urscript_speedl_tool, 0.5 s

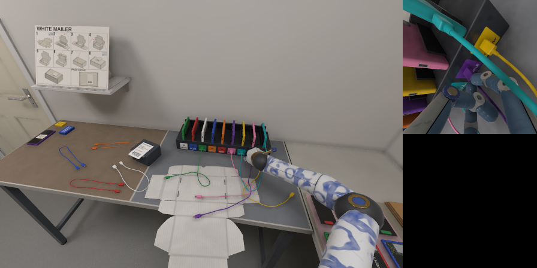R 278 673 727, 13 58 80, -9 81 -57, 16, tips 0 28 99, 8 6 143, -7 7 143. Base. Camera 721, 0 59 81, 100 0 0

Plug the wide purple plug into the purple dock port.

speedl(in_tool([-0.001, 0.014, -0.019, 0.00, 0.00, 0.00]), a=5)
rq_move(254)
set_thumb([0.000, 0.000, 0.002])
set_index([0.000, 0.000, 0.000])
set_middle([-0.003, 0.006, 0.002])
set_base([0.001, 0.000, 0.000])
